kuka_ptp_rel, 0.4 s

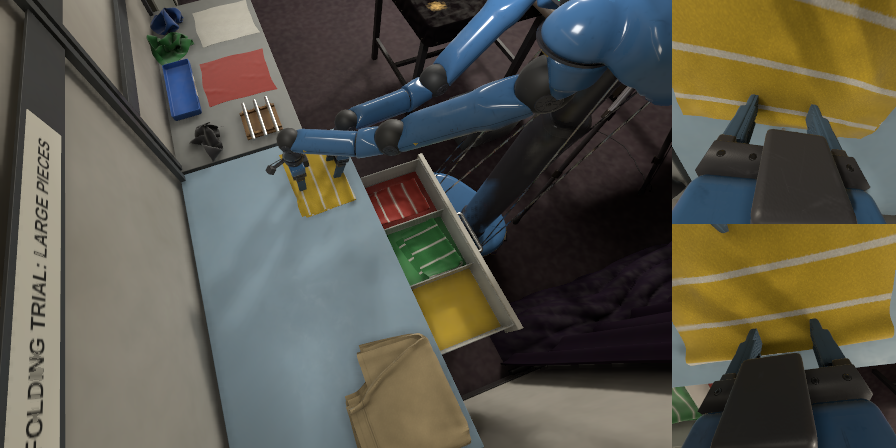R joints -39 37 54 -1 -78 4, 567 168 819, 20 13 -97, 57 -82 1, 70. L joints 3 47 37 0 -84 -148, 681 249 816, 0 0 -100, -57 82 0, 70. Torso joints 667. Base. Camera 360 827 1826, 13 -39 -91, -97 -23 -4

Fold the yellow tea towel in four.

R: PTP_REL {A1 -0.01, A2 0.34, A3 -1.19, A4 0.01, A5 0.84, A6 0.02}
L: PTP_REL {A1 0.02, A2 0.52, A3 -1.50, A4 0.02, A5 0.97, A6 -0.02}
